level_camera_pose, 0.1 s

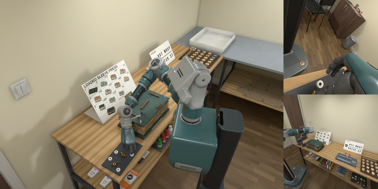R -59 990 777, 1 100 0, 20 0 -98, 26, tips 15 26 125, 24 67 125, 6 67 125, -10 40 66, -21 39 59. Base. Camera 1062, 0 61 79, 100 0 0
R485748444501600500520500402026t500500500i500500500m500500500r500500500l500500500 B500500500

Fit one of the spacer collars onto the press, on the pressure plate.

R485753444500600500518500402026l500500499
